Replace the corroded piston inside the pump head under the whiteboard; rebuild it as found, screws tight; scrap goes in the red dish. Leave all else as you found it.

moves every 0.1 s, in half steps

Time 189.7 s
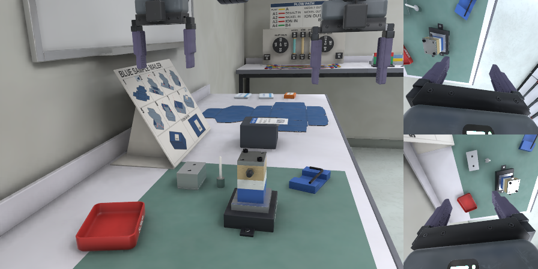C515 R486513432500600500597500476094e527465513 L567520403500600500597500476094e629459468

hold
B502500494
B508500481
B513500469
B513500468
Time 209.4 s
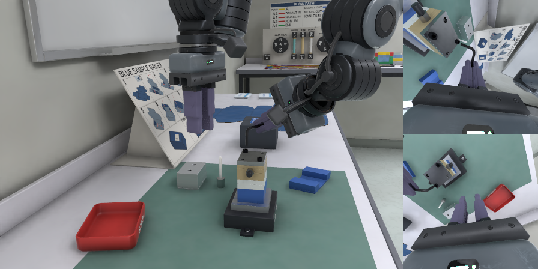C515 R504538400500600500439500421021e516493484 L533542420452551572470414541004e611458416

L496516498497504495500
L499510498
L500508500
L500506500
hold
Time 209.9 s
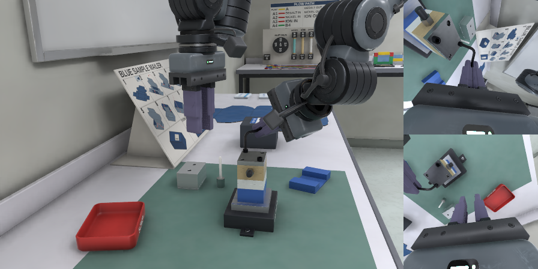C515 R503538400499600500439500421021e516493484 L532545420454552572470415542004e607458419

L498508504499492498500
L494510509499480498500
L494508509501470497500
L495506506501466497500
L493504505501464497500
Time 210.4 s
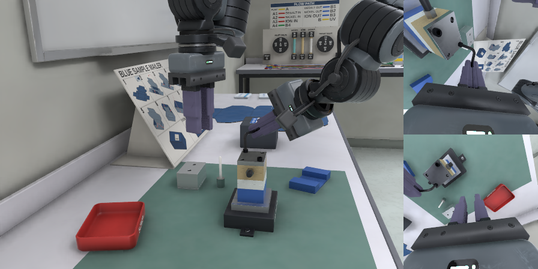C515 R503538400500600500439500421021e516493484 L530545422440553560461415535004e624466415

L493502505501466497500
L492502503502466499500
L492502503502466499500
L492502503502464499500
L492502503502464499500e550542541
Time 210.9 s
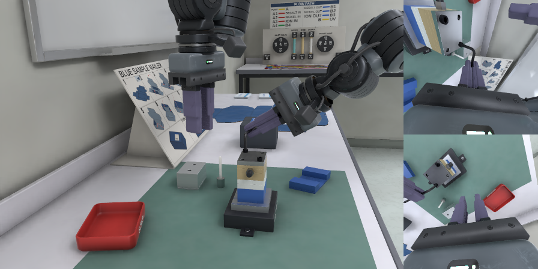C515 R503538400500600500439500421021e516493484 L527545423424552537452415521004e643478421

L491502501502466499500e541538542
L489500502502466499500e534536542
L491502501502466499500e527536547
L491502501502466499500e523534547
L491502501502468499500
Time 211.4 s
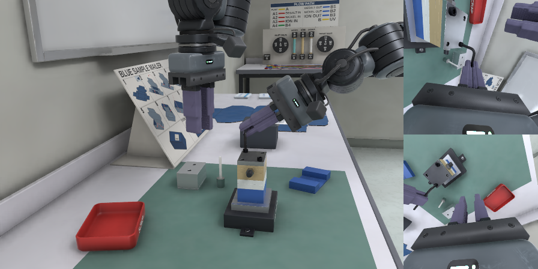C515 R503538400500600500439500421021e516493484 L524545423416553511447415504004e652488434

L490502500502468499500
L490500500502466499500
L490500500503466501500
L494500499503474501500
L498502501
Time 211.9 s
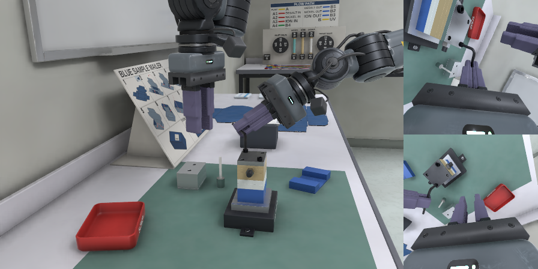C515 R503538400499600500439500421021e516493484 L521545423416553488448415490004e654494444

L501502502502496499500
hold
L501502502500500500500
hold
hold
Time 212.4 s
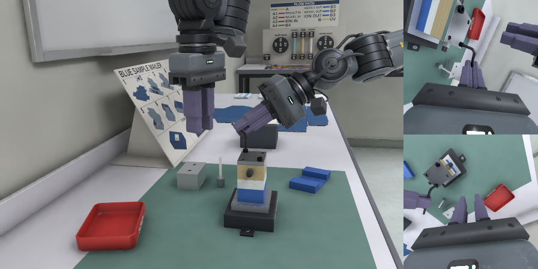C515 R503538400499600500439500421021e516493484 L521545423416552487449415489004e654494445

L497502499502488499500
R501500502500498500500 L492502498502476499500
R508502504500490500500 L491502497500472500500
R515504504500480500500 L491502497501474502500
R521504505500470500500 L492500496503474501500
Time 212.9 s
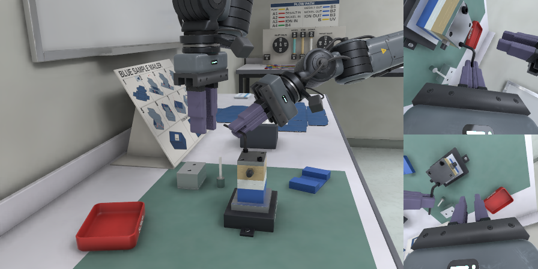C515 R505538400499600500447500415021e517493485 L519545422420552469452415479004e651497452

R523504506502466499500 L493500497502476499500
R524504508502464499500 L497492499502490499500
R525502505499464498500 L504482502503506501500
R525504505499466498500 L513472505506508498500
R524504508500466500500 L523474509511502495500
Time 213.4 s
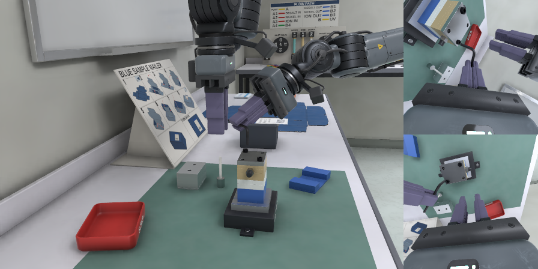C515 R512539402500600500478500402021e519495488 L521541422423555468452417474004e651498454

R524504508500464500500 L538496517520500491500
R523504506500464500500 L557522524530502487500
R525504505500464500500 L566534525533502485500
R525504505500464500500 L564536527533500485500
R523504506500466500500 L562536528532500483500
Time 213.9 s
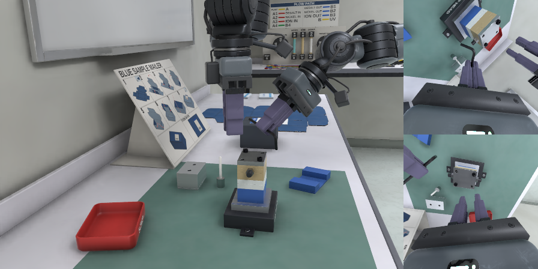C515 R519540404500600500513500401021e522497491 L536548429431571485442434453004e660497455

R524508508500466500500 L564536527534500482500
R524514508500464500500 L564536527534500482500
R523522506500468500500 L564536527532500483500
R514534503502480499500 L565536528532500483500
R506538501502492499500 L565534528533500480500
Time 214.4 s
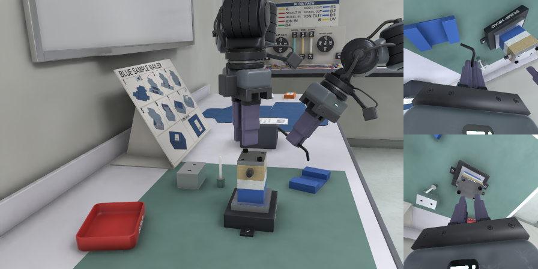C515 R524547405500600501538501408021e526498494 L554557436444582509433461436004e665497456

R500524500 L562534528533500480500
L560532527531498481500
L555528523525498483500
L541520518521494485500
R500500500 L521510510529466483500
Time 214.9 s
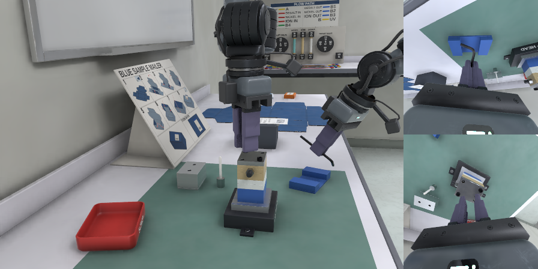C515 R524549405500600500538500408021e527498494 L568564442456586527434490426004e666496454

L505504504538436477500
L498500501541424475500e480514535
L500500500541422475500
L500500500540420473500
L500500500540420473500
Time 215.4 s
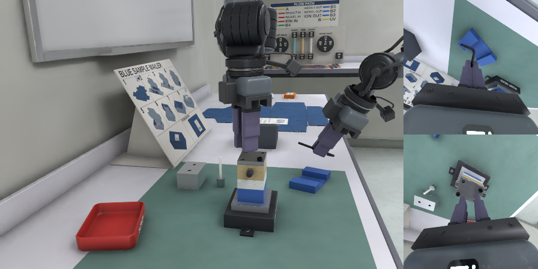C515 R524549405500600500538500407021e527498494 L569564443456586528502532405004e661499462

L500500500540420473500e493504512
L500500500541420475500e501500497
L501500497541420475500e499500498
L500506500539426476500e502498496
L498532501523454484500
